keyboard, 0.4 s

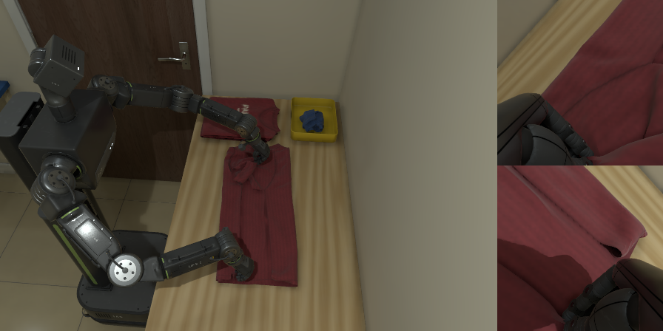R -28 1237 586, -33 94 2, 94 33 -4, 0, tips 13 36 105, 20 43 106, 3 43 106, -10 39 102, -23 40 92. L 46 1222 1068, -23 97 4, -96 -23 17, 0, tips 10 -32 105, 14 -43 105, 1 -40 107, -11 -38 102, -23 -40 92. Base. Camera 1265, 0 76 65, 100 -1 0

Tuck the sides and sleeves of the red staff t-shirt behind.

R> d12 f3 s2 j1 L> d7 f3
